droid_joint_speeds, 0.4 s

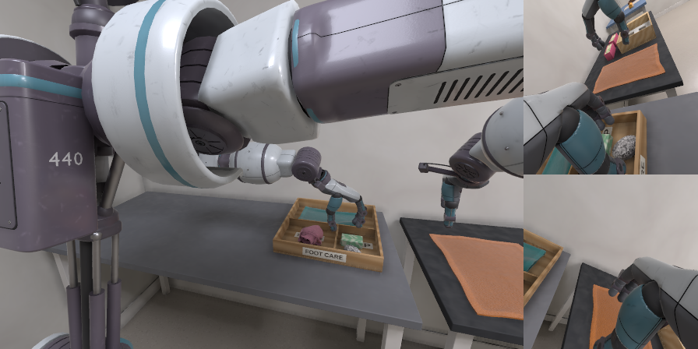R joints 61 105 -76 112 44 -25 60, 503 -688 225, 17 -5 -98, 94 -28 17, 79, tips 21 8 153, 30 108 155, 6 107 155. L joints 77 -1 -90 94 40 -59 39, 491 -406 154, 4 -6 -100, -45 89 -8, 63, tips 21 -17 153, 30 -100 155, 6 -100 155. Torso joints 548. Base. Camera -280 -379 558, 91 31 -29, 31 -95 -4

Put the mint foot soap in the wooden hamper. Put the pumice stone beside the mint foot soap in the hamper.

[0.00, -0.01, 0.00, 0.00, 0.00, 0.00, 0.00, 0.33, 0.000, 0.000, 0.000, 0.000, 0.000, 0.000, 0.000, 0.000, 0.000, -0.06, 0.27, 0.05, 0.69, -0.31, -0.20, 0.32, 0.36, 0.000, 0.022, 0.000, 0.000, -0.024, 0.000, 0.000, -0.024, 0.000, 0.002, 0.000, 0.000, 0.000]
